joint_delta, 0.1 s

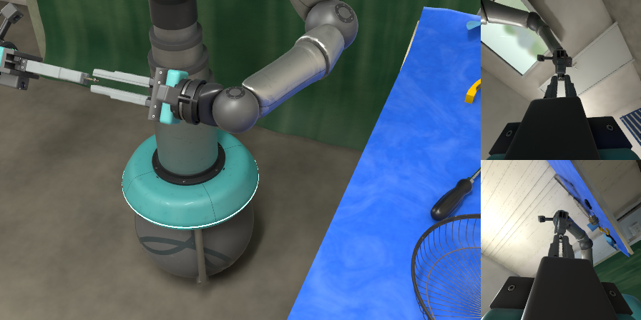R joints 43 38 -54 91 -37 50 -128, 419 43 210, 0 100 0, -75 0 -66, 6. L joints 34 48 -38 86 145 -68 146, 418 83 211, 2 -100 -1, 59 1 -81, 13. Torso joints 187. Camera 1119 605 823, -68 -28 -68, -36 93 -2

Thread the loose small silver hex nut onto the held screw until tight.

R500500499499501501499494 L499501500502499502503500
